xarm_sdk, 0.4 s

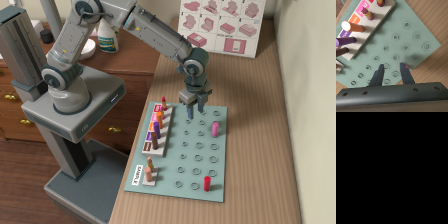R 588 112 128, 0 0 -100, 34 94 0, 37. Camera 927 -548 912, -39 57 -72, 86 51 -6
arm.set_servo_cartesian([588.1, 111.8, 127.6, 179.9, -0.3, 159.8])
arm.set_gripper_position(288)

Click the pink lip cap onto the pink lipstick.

arm.set_servo_cartesian([648.9, 135.5, 101.5, 180.2, 0.0, 159.9])
